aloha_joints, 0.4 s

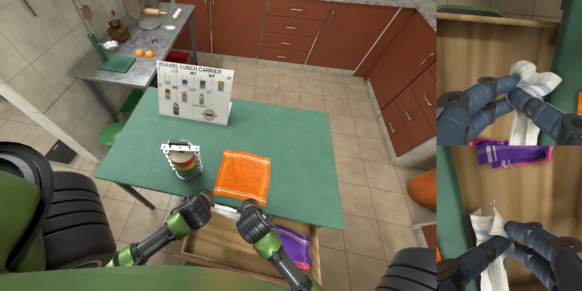R joints -52 -29 129 -28 -77 -127, 257 -67 869, -6 0 -100, -100 0 6, 0, tips 0 -7 144, 12 4 146, -12 3 147. L joints -44 -34 132 -25 -71 -134, 259 104 870, -6 0 -100, 100 -1 -6, 0, tips 0 7 143, 12 -2 146, -12 -1 145. Torso joints 679. Base. Camera 98 14 1670, 52 11 -85, 21 -98 0
[-0.764, -0.587, 2.296, -0.444, -1.244, -2.345, 0.00, 0.000, 0.007, 0.143, 0.012, -0.002, 0.146, -0.012, -0.001, 0.145, -0.904, -0.505, 2.251, -0.497, -1.349, -2.225, 0.00, 0.000, -0.007, 0.144, 0.012, 0.004, 0.146, -0.012, 0.003, 0.147, 0.679, 0.000, 0.000, 0.000]

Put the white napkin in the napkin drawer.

[-0.610, -0.478, 2.247, -0.208, -1.463, -2.544, 0.00, 0.000, -0.024, 0.122, 0.012, 0.026, 0.128, -0.012, 0.024, 0.129, -0.750, -0.413, 2.205, -0.253, -1.519, -2.408, 0.00, 0.000, 0.027, 0.119, 0.012, -0.025, 0.128, -0.012, -0.026, 0.127, 0.679, 0.000, 0.000, 0.000]
